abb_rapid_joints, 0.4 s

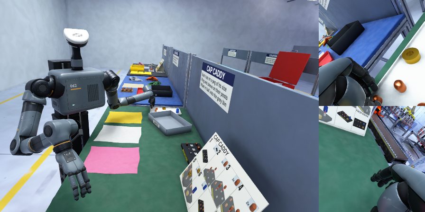R joints 13 27 -7 118 19 -89 21, 568 -273 131, 0 0 -100, 100 0 0, 96, tips 17 -13 122, 29 106 123, 6 107 125, -18 107 121. L joints -29 19 72 91 6 -70 44, -71 788 36, -3 5 -100, 41 -91 -6, 17, tips 17 -30 123, 25 -64 124, 6 -63 124, -13 -40 67. Torso joints 667. Base. Camera 1164 -517 665, -62 71 -33, 74 67 6
T_ROB_R: MoveAbsJ [13.3,27.2,-6.9,117.8,19.5,-89.0,21.3], vmax, fine, tool0;
T_ROB_R: g_MoveTo 96.0;
T_ROB_R: Set_thumb [16.8,-12.7,121.9];
T_ROB_R: Set_index [29.1,106.0,123.5];
T_ROB_R: Set_middle [5.6,107.0,124.6];
T_ROB_R: Set_ring [-18.0,106.8,121.1];
T_ROB_L: MoveAbsJ [-29.2,19.4,71.6,91.0,5.9,-70.3,44.2], vmax, fine, tool0;
T_ROB_L: g_MoveTo 17.0;
T_ROB_L: Set_thumb [16.5,-30.0,123.2];
T_ROB_L: Set_index [25.0,-63.7,124.5];
T_ROB_L: Set_middle [5.6,-63.1,124.1];
T_ROB_L: Set_ring [-13.1,-40.4,66.7];
Set_torso [666.7];
Set_base [0.0,0.0,0.0];

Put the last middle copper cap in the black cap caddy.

T_ROB_R: MoveAbsJ [13.2,27.2,-6.9,117.9,19.5,-89.1,21.3], vmax, fine, tool0;
T_ROB_L: MoveAbsJ [-28.8,18.8,71.2,89.8,5.3,-68.6,44.5], vmax, fine, tool0;
T_ROB_L: g_MoveTo 17.1;
T_ROB_L: Set_thumb [16.5,-29.8,123.3];
T_ROB_L: Set_index [24.8,-63.9,124.5];
T_ROB_L: Set_ring [-13.2,-40.4,66.8];
